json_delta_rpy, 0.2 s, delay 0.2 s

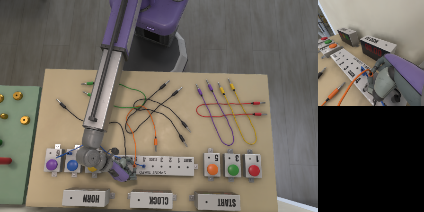R 768 301 70, -51 35 -78, 72 68 -16, 0, tips 18 36 105, 19 58 103, 7 32 69, -8 29 64, -17 31 56. Base. Camera 718 388 1120, -21 -9 -97, -38 92 0

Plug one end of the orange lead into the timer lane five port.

{"arm": {"position": {"x": -0.8, "y": 0.6, "z": -6.7}, "thumb": {"thumb_x": 1.2, "thumb_y": 3.0, "thumb_z": -4.0}, "index": {"index_x": 1.0, "index_y": -2.0, "index_z": -3.0}}}
